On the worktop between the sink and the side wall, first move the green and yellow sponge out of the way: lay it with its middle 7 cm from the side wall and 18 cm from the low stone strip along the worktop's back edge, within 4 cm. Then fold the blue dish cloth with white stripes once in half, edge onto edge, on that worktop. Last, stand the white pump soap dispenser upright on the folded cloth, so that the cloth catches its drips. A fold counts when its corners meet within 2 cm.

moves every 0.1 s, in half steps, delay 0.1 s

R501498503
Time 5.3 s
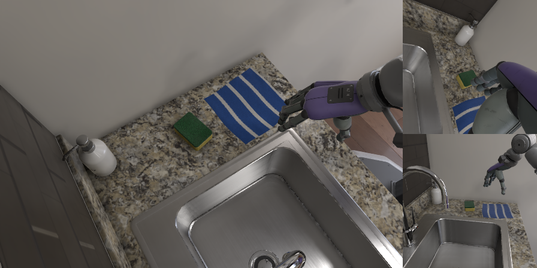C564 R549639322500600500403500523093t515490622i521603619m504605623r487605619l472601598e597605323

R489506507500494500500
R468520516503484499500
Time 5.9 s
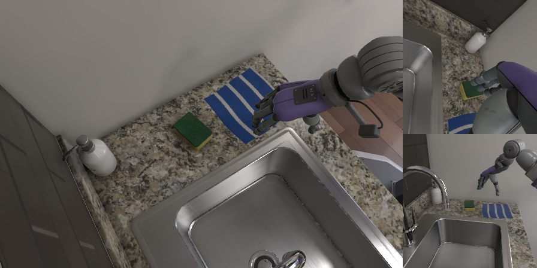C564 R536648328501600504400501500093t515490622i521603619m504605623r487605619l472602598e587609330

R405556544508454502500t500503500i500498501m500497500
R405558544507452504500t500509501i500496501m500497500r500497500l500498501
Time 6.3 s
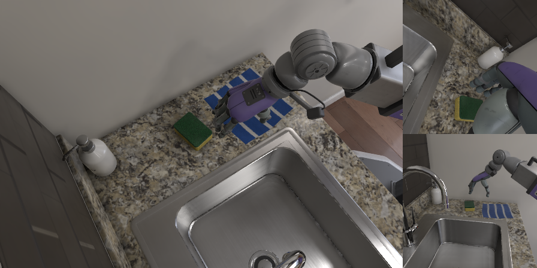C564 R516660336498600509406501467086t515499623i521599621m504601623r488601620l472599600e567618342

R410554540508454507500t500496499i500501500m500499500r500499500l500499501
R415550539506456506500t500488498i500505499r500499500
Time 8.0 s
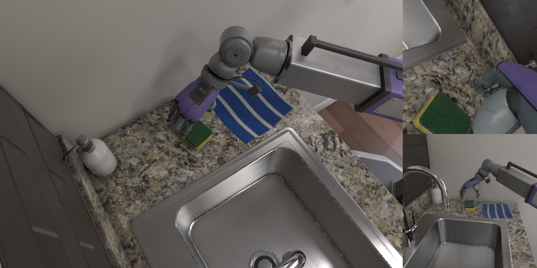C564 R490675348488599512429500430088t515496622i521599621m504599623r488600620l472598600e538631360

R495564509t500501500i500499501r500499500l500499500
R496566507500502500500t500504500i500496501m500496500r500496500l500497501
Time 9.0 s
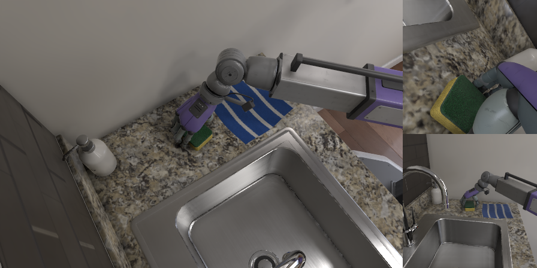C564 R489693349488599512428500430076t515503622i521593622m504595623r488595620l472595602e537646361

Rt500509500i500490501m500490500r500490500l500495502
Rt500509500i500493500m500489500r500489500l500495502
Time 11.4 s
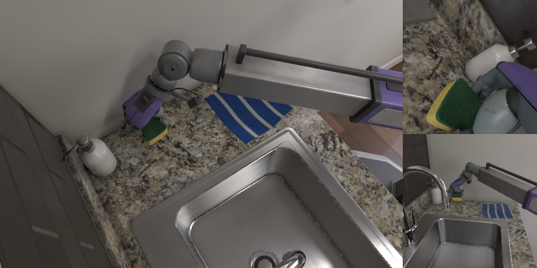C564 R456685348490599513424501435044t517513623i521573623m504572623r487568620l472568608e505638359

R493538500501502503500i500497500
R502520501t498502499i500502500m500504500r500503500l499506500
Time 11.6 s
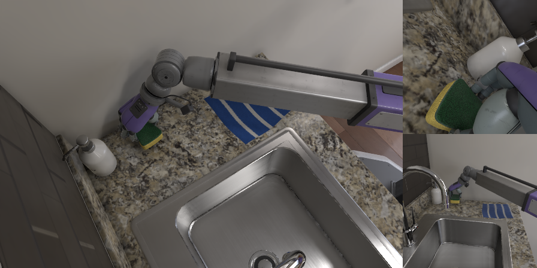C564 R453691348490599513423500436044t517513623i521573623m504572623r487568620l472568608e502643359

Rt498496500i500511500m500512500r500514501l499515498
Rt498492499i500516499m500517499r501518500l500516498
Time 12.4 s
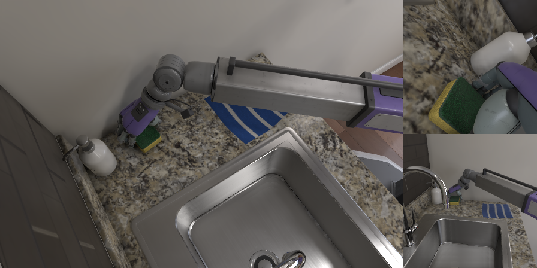C564 R453693348489598513423500437073t515504622i521592622m504591623r488593619l472591604e503646359

Rr500499500
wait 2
R503474499501514498500
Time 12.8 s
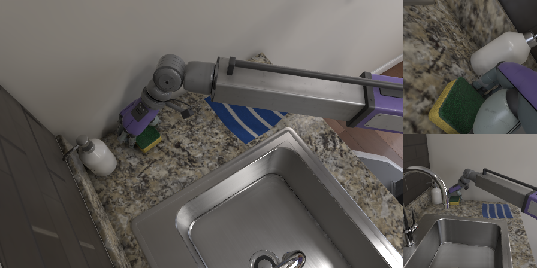C564 R453693348489598513423500437072t515504622i521591622m504591623r488592619l472591603e503646359

R504450498500530496500
R511434497501546494500
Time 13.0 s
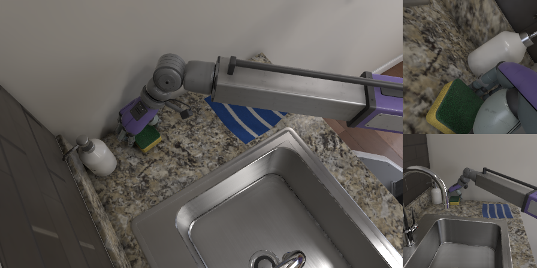C564 R453690348491599514419501442072t515504622i521591622m504591623r488592619l472591603e503644358

R521432500500556493500
R535436507500564493500
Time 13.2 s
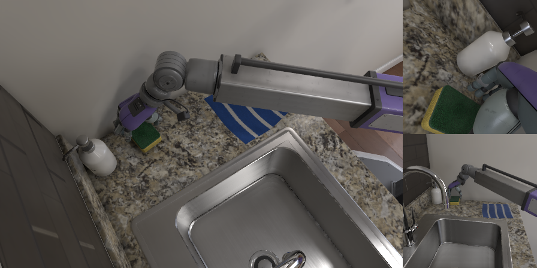C564 R454684347496599516410503457072t515504622i521591622m504591623r488592619l472591603e504638354

R547446511498566492500t500502500i500498500m500498500r500498500l500499501
R557458517498564492500t500504500m500499500
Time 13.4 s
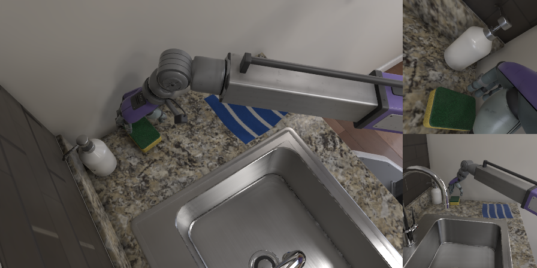C564 R459678348503599515402506480072t515504622i521591622m504591623r488591619l472591603e507632349

R565466524495564493500t500509500i500495501m500497500r500496500l500497501
R573476526495564493500t500502500i500498500r500498500
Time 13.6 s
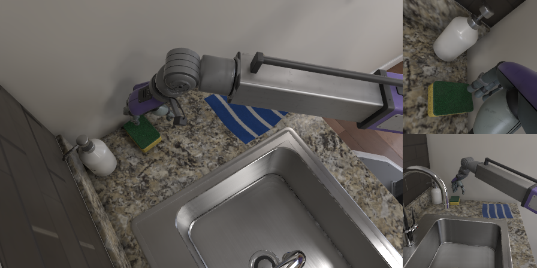C564 R465674350509599512400508502068t515506622i521589623m504590623r488590619l472590604e512627346

R576480528494564494500t500501500i500495500m500499500r500497500l500497501
R581488531492564493500t500503500i500494500m500499500
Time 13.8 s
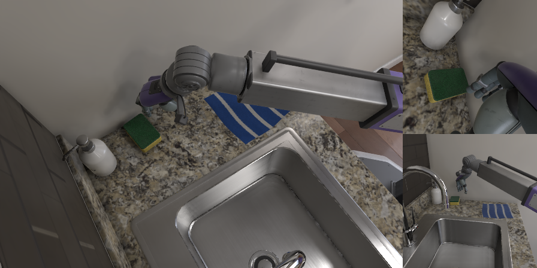C564 R472671353513599507404511525063t515509622i521587623m504588623r488588619l472588604e517625345

R584492535492564493500t500500499i500499500m500497500r500497500l500501500
R586496536491562495500t500499500i500501500m500499500r500497500l500498501
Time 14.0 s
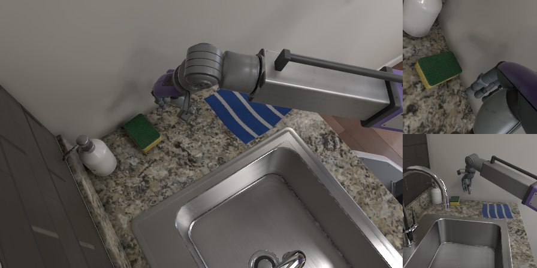C564 R481670356516599501412514546060t515510622i521583623m504588623r488587619l472587605e522623344

R587500537490564497500t500503500i500498500m500498500r500496500l500496501
R589504538490564497500t500498500i500499500r500499500l501500500
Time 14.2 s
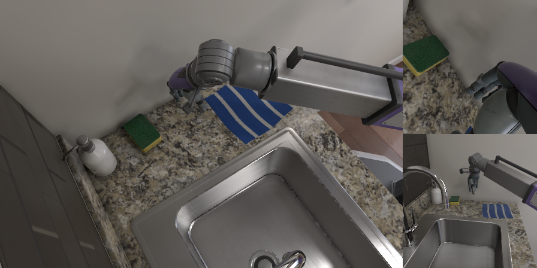C564 R489670359516599494425516564061t515509622i521585623m504587623r488585619l472587605e527623345

R591506539490564497500t500502500i500497500m500495500r500497500l500499500
R591508539491564499500t500503500i500498500m500495500r500497500l500498501
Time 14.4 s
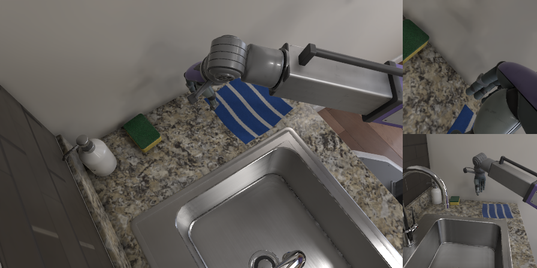C564 R498671363514598487442519579059t515510622i521583623m504586623r488584619l472586605e533623347

R587508537490564501500t500503500i500496500m500495500r500496500l500498501
R585510537490564501500t500504500m500496500
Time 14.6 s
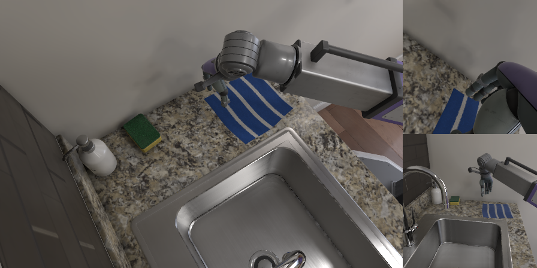C564 R507672366510598481462522590054t515512622i521581623m504582623r488582619l472584606e539623350

R583512536492562502500t500503500i500496500m500495500r500496500l500497501
R579514534491564504500t500503500l500496501
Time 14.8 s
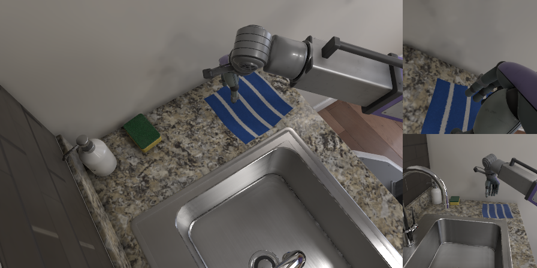C564 R515673370503597476484525595051t515514622i521579623m504580623r488580619l472584606e544624353

R574514531491564504500t500503500i500496500m500496500r500496500l500495501
R569514528493562505500t500503500l500496501
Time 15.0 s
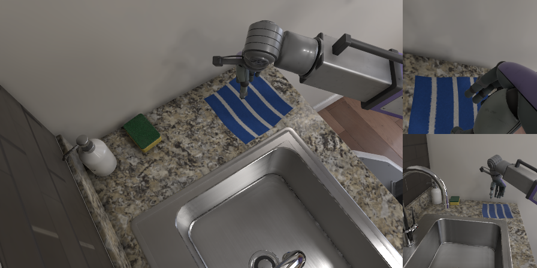C564 R523674373495596473506528596046t515516622i521577623m504577623r488578619l472581607e550625356

R564514525494562506500i500497500m500497500r500497500l500496501
R556516523494564506500t499503500
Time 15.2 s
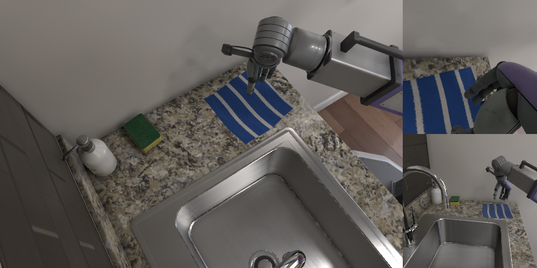C564 R529676376486595472526530592043t516517622i521575623m504575623r488576619l472578607e555627358

R547516518494564506500t499503500i500497500m500497500r500497500l500496500
R536514514496560507500t500504500
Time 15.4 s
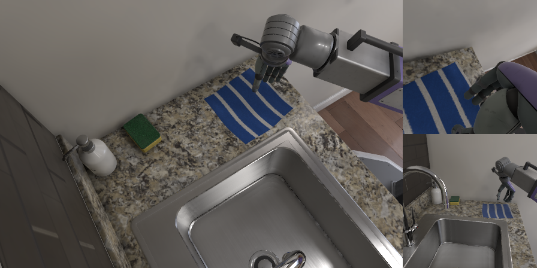C564 R534677378478594474546533582040t515519622i521574623m504574623r488574619l472576607e559628361

R527512509499554506500t500502500i500497500m500499500r500498500l500498500
R516510505499544506500t501507499i500495500m500498500
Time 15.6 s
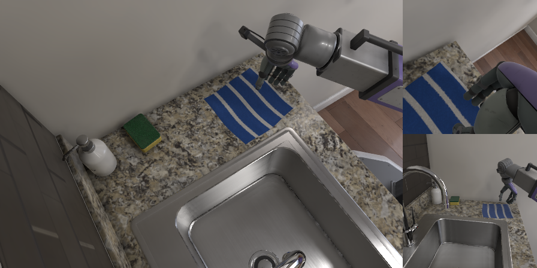C564 R537679380470593479561536570036t515521622i521572623m504572623r488573619l472574607e561629362

R510508503500534504500t500502500i500499500m500499500
R503504502499518502500t500503500i500499500m500499500
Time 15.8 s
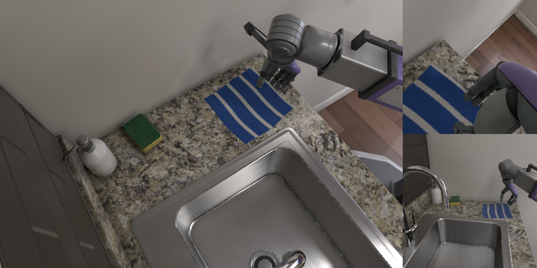C564 R539680380465592484571537560032t515523622i521569623m504572623r488572619l472574607e562630363

R502502501500506500500t499500500i500502500
hold
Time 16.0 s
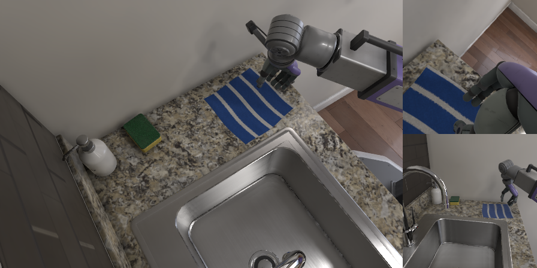C564 R539680380464592485574538556031t515524622i521570623m504571623r488572619l472574607e562631363

hold
R501518503
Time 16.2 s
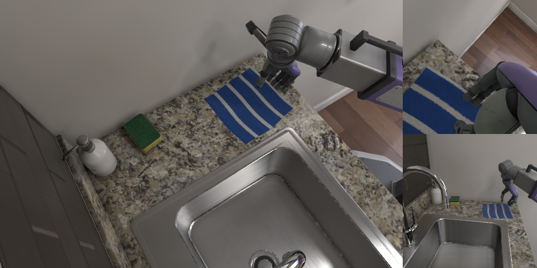C564 R539680380464592486574537556031t515524622i521571623m504571623r488572619l472574607e562631363

R500536504
R500546504
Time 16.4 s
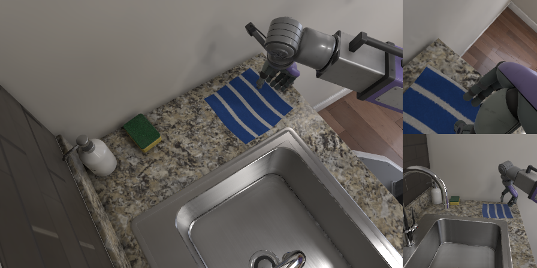C564 R539683381464592486574537556032t515524622i521571623m504571623r488572619l472574607e562632363

R501546503
R502538501
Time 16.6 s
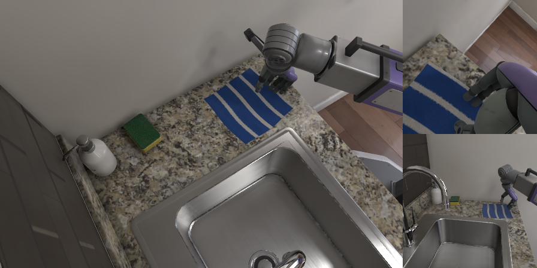C564 R538688381464592486574537556032t515524622i521571623m504571623r488572619l472574607e562636364

R503526502500502500500
R515514511500504500500
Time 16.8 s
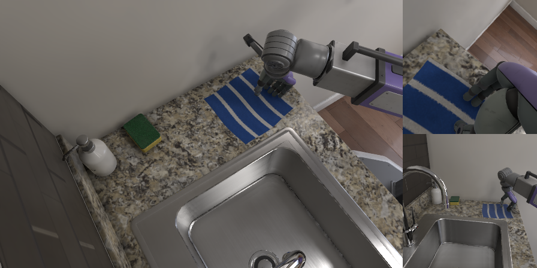C564 R538692381464592486574537556032t515524622i521571623m504571623r488572619l472574607e562640364

R526504520500506500500
R533500524500508500500m500503501
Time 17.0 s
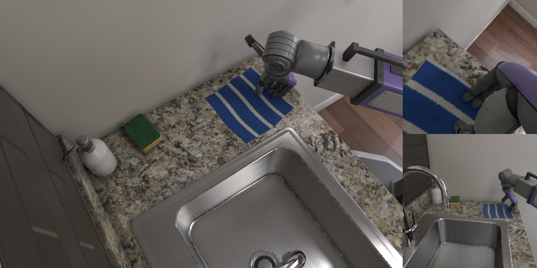C564 R540693382464592486575537555029t515524622i521570623m504568622r488571619l472574607e563641364

R536500526500510500500i500502500r499501500
R538500527500510500500m500504501
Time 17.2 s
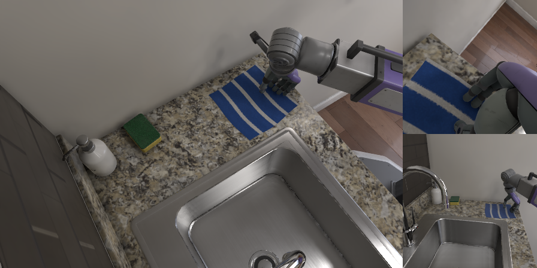C564 R543693385464592488576537553030t515524622i521570623m504568622r488571619l472574607e565642366

R536500526500510500500m500505502
R534500525500510500500i500502500
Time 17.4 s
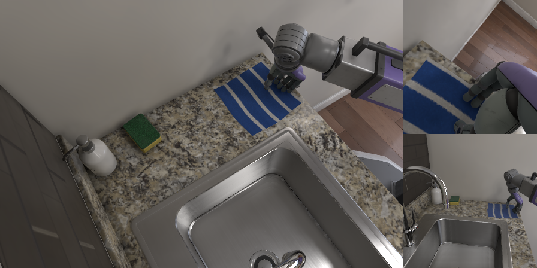C564 R547693387463592489578537550030t515524622i521570623m504568622r487571619l472574607e568642368

R529500522500508500500i500502500m500506502r500501501
R518502513i500502500
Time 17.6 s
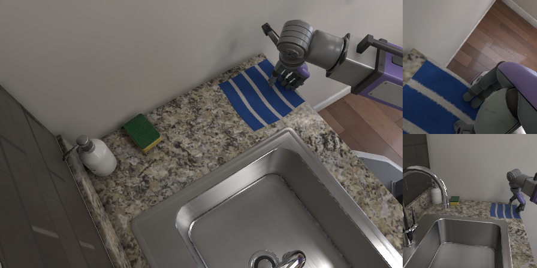C564 R550693390463592490580537547030t515524622i521571623m504568622r487571619l472574607e571642370

Rm500507501
Rm500507501r500501500
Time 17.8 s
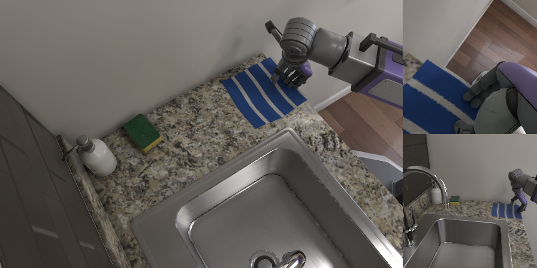C564 R552693391463592490580537546030t515524622i521571623m504569622r487571620l472574607e573642371

Rm500508502
R501500503
R501486503
